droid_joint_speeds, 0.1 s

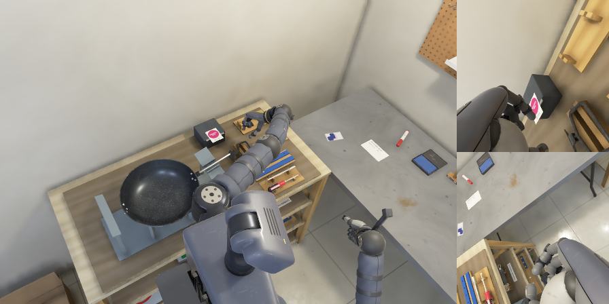R joints 45 13 -41 108 45 -90 120, 521 63 301, -3 89 -46, 64 -33 -69, 5, tips 18 32 106, 18 62 108, 6 43 74, -10 40 66, -21 39 60. L joints 83 23 127 28 9 72 -127, 464 673 170, -57 -5 -82, 8 -100 0, 23, tips 15 -20 124, 16 -74 125, 7 -43 73, -10 -40 65, -21 -39 59. Torso joints 771. Base. Camera -158 -309 1478, 29 55 -78, 89 -45 2

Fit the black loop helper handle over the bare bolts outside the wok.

[0.00, -0.01, 0.00, -0.01, 0.00, 0.00, 0.00, 0.94, 0.000, 0.000, 0.000, 0.000, 0.000, 0.000, 0.000, 0.000, 0.000, 0.000, 0.000, 0.000, 0.000, 0.000, 0.000, -0.50, 0.32, 0.11, -0.93, 0.11, 0.37, 0.18, 0.79, 0.009, -0.054, -0.006, 0.008, 0.055, -0.007, 0.000, 0.000, 0.000, 0.000, 0.000, 0.000, 0.000, 0.000, 0.000, 0.000, 0.000, 0.000, 0.00]
